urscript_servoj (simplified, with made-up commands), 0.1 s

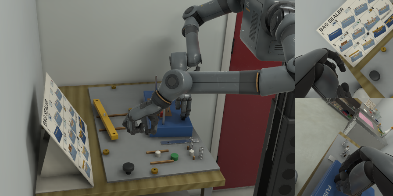R joints 49 46 -85 118 60 -40 -13, 367 39 99, 0 -1 -100, -9 100 -1, 17, tips 17 29 123, 25 64 125, 6 63 124, -13 41 58. L joints 8 78 -26 110 50 -46 39, 560 402 208, -1 0 -100, -100 0 1, 14, tips 17 -25 107, 26 -67 109, 6 -43 75, -13 -40 66. Torso joints 849. Base. Camera 591 1430 840, -4 -90 -44, -100 3 3
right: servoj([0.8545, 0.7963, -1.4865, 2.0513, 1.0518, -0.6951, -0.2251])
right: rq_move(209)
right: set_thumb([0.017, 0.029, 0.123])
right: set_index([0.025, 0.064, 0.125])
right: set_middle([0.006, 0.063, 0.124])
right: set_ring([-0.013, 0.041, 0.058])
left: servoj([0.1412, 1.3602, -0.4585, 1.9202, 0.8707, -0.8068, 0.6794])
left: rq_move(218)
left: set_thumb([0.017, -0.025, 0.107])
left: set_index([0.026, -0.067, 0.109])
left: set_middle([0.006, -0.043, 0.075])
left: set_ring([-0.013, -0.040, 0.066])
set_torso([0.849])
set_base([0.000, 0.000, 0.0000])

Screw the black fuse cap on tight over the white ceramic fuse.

right: servoj([0.5867, 0.7749, -1.3799, 2.1096, 0.5038, -0.8028, 0.3259])
right: rq_move(248)
right: set_thumb([0.018, 0.043, 0.119])
right: set_index([0.024, 0.057, 0.122])
right: set_middle([0.006, 0.057, 0.122])
right: set_ring([-0.013, 0.042, 0.057])
left: servoj([0.1379, 1.3626, -0.4564, 1.9223, 0.8702, -0.8052, 0.6806])
left: set_thumb([0.017, -0.024, 0.107])
left: set_middle([0.006, -0.043, 0.074])
set_base([0.000, 0.000, -0.0003])
